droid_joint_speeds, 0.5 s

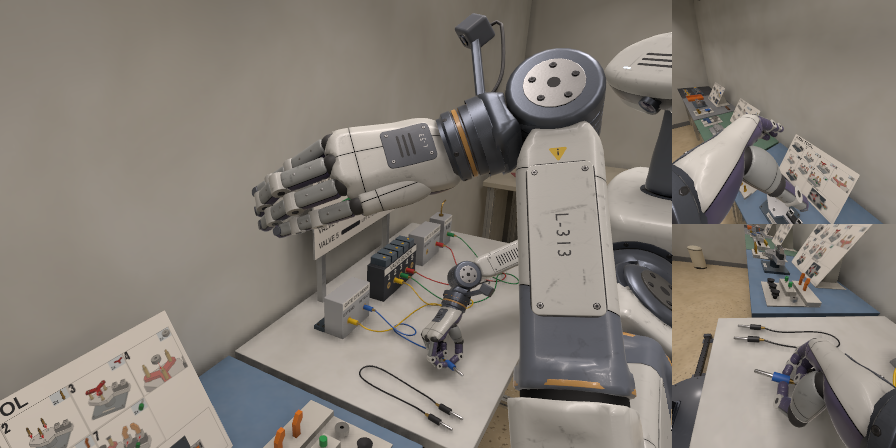R joints 40 53 -73 103 95 -43 -21, 390 -123 26, -37 22 -90, 51 86 0, 1, tips 18 35 106, 18 58 107, 7 43 67, -9 40 59, -21 40 54. L joints -57 86 127 133 76 -107 96, 344 434 615, 73 -16 -67, -41 -88 -24, 96, tips 15 12 123, 21 -106 124, 4 -106 125, -13 -107 122, -28 -104 102. Torso joints 812. Base. Camera 71 803 773, 52 -77 -37, -83 -56 -1

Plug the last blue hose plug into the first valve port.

[-0.13, 0.34, 0.18, 0.43, -1.37, 0.18, 1.94, 1.00, -0.002, -0.001, -0.001, -0.001, -0.001, -0.001, 0.000, 0.002, -0.004, -0.002, 0.003, -0.004, -0.001, 0.002, -0.003, 0.00, 0.00, 0.00, 0.00, 0.00, 0.01, 0.00, 0.00, 0.000, 0.000, 0.000, 0.000, 0.000, 0.000, 0.000, 0.000, 0.000, 0.000, 0.000, 0.000, 0.000, 0.000, 0.000, 0.000, 0.000, 0.000, 0.000]
